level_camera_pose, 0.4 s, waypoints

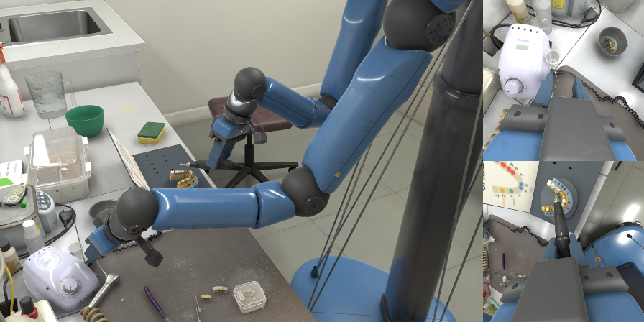R -66 599 949, -38 93 -3, 52 24 82, 26. L -300 655 698, -52 76 38, 59 0 81, 40. Base. Camera 716, 0 53 85, 100 1 0
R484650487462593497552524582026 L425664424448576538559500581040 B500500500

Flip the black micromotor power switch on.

R484650487462593497552524582014 L425664424448577538559500581040
